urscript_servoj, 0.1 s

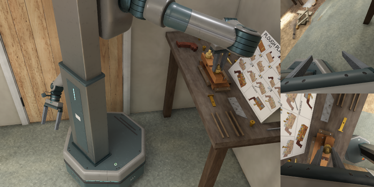R joints 75 78 -97 119 -104 73 160, 437 -459 910, 0 0 -100, -89 46 0, 33. L joints -5 -6 127 36 127 42 101, -256 251 392, -56 -31 -77, -17 95 -26, 128. Torso joints 795. Base. Camera -753 -1030 1845, 53 51 -67, 71 -70 3
servoj([1.3112, 1.3691, -1.6937, 2.0823, -1.8070, 1.2741, 2.7996]) # right
rq_move(189) # right
servoj([-0.0823, -0.0982, 2.2163, 0.6311, 2.2240, 0.7294, 1.7611]) # left
rq_move(0) # left
set_torso([0.795])
set_base([0.000, 0.000, 0.0000])

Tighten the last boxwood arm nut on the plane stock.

servoj([1.3109, 1.3687, -1.6935, 2.0801, -1.8051, 1.2736, 2.7974]) # right
rq_move(169) # right
set_base([0.000, 0.000, -0.0001])
